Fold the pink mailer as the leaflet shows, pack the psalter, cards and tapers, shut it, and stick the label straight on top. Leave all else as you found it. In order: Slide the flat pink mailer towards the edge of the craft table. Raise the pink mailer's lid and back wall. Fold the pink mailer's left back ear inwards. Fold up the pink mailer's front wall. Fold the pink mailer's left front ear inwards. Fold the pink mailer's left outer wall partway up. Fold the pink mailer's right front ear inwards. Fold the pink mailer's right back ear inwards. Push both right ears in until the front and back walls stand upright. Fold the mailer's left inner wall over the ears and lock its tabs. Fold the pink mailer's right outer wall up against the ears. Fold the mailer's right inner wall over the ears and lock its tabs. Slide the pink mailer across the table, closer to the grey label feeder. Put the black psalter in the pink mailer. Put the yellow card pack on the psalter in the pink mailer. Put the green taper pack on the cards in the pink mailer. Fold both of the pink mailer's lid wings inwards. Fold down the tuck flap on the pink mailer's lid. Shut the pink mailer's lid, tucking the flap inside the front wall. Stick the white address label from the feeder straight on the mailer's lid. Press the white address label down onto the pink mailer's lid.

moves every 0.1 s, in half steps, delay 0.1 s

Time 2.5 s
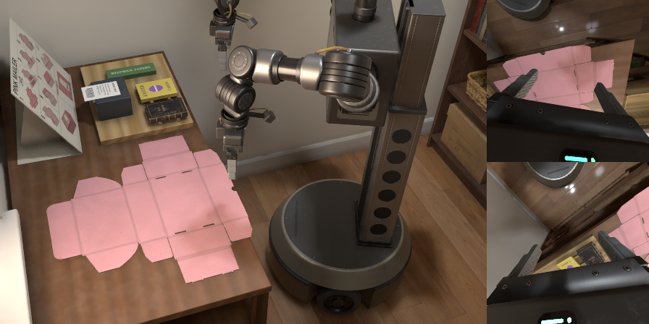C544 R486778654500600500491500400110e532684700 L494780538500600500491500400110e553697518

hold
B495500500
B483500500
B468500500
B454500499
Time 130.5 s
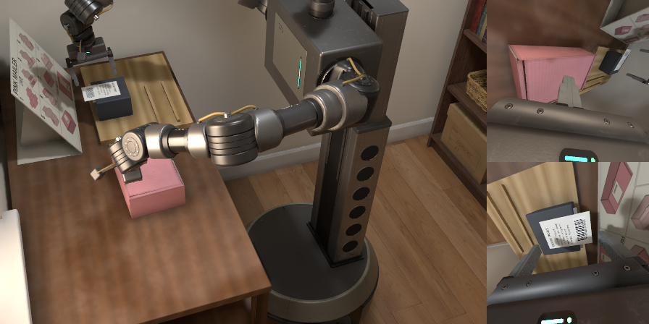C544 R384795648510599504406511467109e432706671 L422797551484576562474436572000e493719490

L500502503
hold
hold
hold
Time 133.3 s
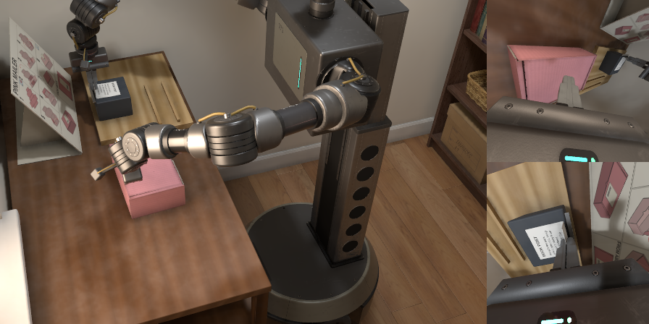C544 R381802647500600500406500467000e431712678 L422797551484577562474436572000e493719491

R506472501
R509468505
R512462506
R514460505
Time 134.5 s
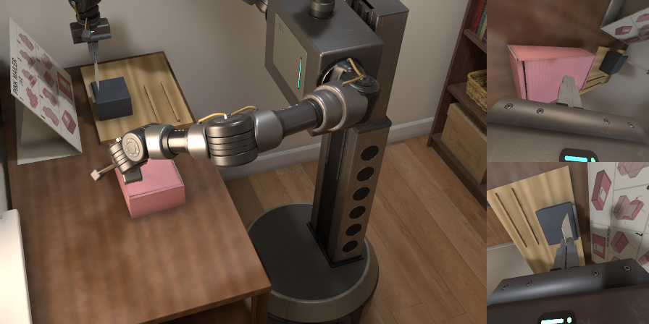C544 R386778648500600500406500467000e437697683 L422797551484576563474436572000e493719491

hold
R513498477498528501500
R525500453497554502500
R532500437497570502500e497502490
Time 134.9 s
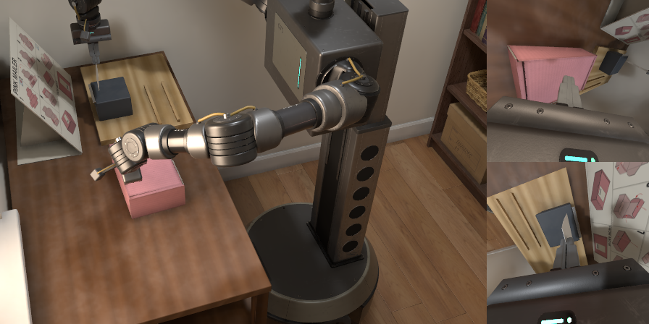C544 R388778644499600499401499484000e437697682 L422797551484577562474436572000e493719491

R532502437497570502500e498500484
R531500436497572502500e501494482
R531502438495572504500e500496480
R531500438492572503500e499498483
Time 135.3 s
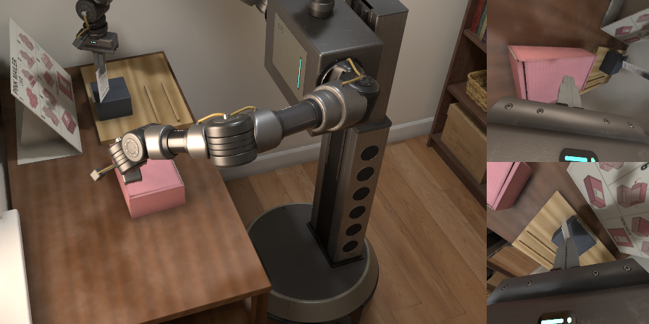C544 R394779632496600498405497531000e436697679 L422797551484576563474436572000e493719491

R532500440492572503500e499498483
R532500437490572503500e500496480
R531502438488570504500e499498478
R531502438488570504500
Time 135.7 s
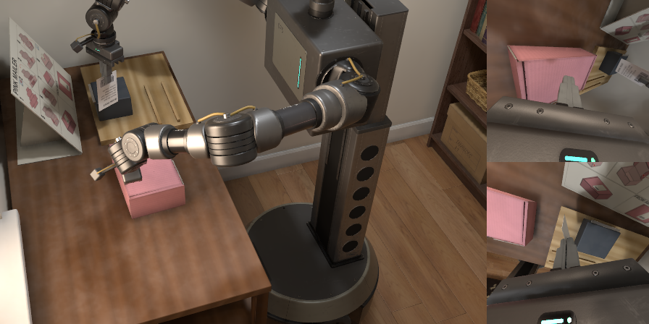C544 R400779620492600495431498572000e436696675 L422797551484576563474436572000e493719491

R532502440486570505500
R532502440485570507500
R530502441482570506500e500498474
R531502438482570506500e504490466
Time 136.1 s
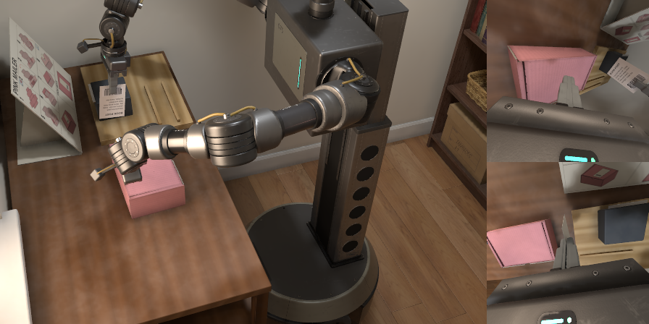C544 R406779608484598491471505596000e436698671 L422797551484577562474436572000e493719491

R531502438479568506500e502496463
R531506438476568506500
R530508441474568505500
R529510442474566505500
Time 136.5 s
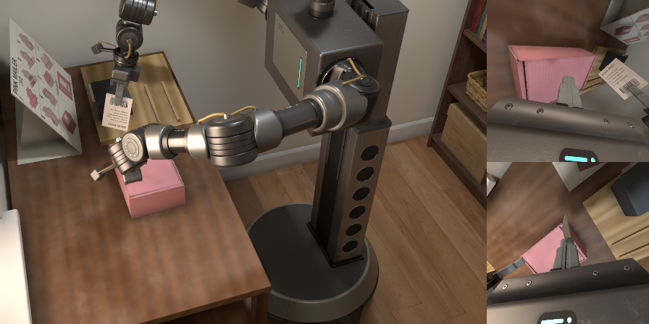C544 R412781596474596486516519597000e435699664 L422797551484576563474436572000e493719491

R530510441472564506500
R530512441469564506500
R531512438468564507500e506510442
R530514441466562508500e517492431
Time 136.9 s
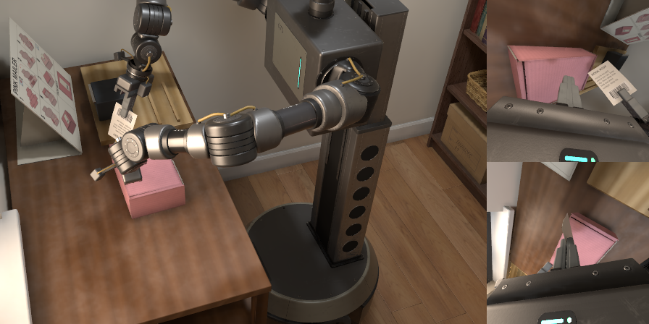C544 R418783584463591481553538576000e435702655 L422797551484576563474436572000e493719491

R530514441466562508500e523490419
R530514441465562507500e530490411
R528514445466558506500e536490409
R519510463476540506500
